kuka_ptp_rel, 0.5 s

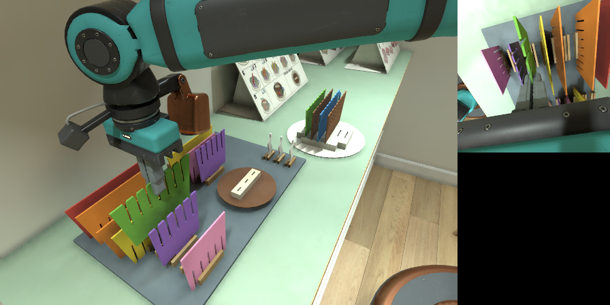R joints -12 10 87 0 83 116, 745 148 167, 0 0 -100, 97 -24 0, 2. Camera 502 420 462, 31 -76 -57, -94 -34 -5

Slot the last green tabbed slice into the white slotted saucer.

PTP_REL {A1 4.88, A2 -4.61, A3 -0.30, A4 0.01, A5 4.92, A6 -4.87}
GRIP(0.1)
